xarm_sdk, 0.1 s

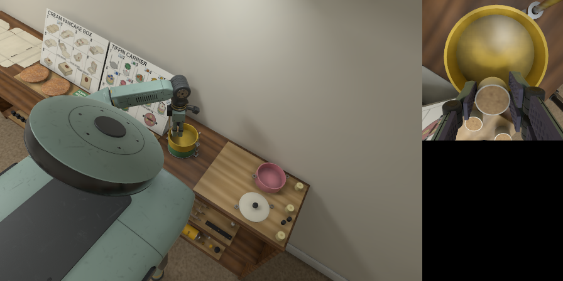R 580 125 134, 0 0 -100, -80 -60 0, 39. Base. Camera -34 -275 1037, 57 21 -79, 52 -84 15
arm.set_servo_cartesian([579.8, 125.3, 134.4, 179.9, -0.1, -53.5])
arm.set_gripper_position(274)
base.move(0.0, 0.0, 0.0)

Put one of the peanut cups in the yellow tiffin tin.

arm.set_servo_cartesian([579.8, 125.3, 133.5, 179.9, -0.1, -53.5])
arm.set_gripper_position(249)
